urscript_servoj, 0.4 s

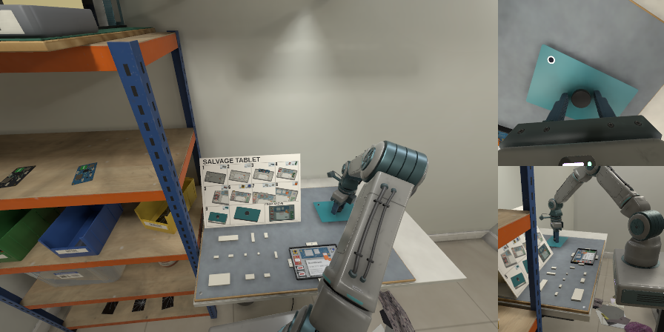R joints 45 49 12 86 -13 46 -55, 524 -358 38, 0 0 -100, 44 -90 0, 49. Torso joints 506. Base. Camera 9 137 731, 79 -12 -61, -16 -99 0
servoj([0.7923, 0.8579, 0.2073, 1.5015, -0.2234, 0.8026, -0.9513])
rq_move(141)
set_torso([0.506])
set_base([0.000, 0.000, 0.0000])

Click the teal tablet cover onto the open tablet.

servoj([0.7928, 0.8593, 0.2078, 1.5015, -0.2231, 0.8014, -0.9516])
rq_move(190)
set_base([0.000, 0.000, -0.0002])
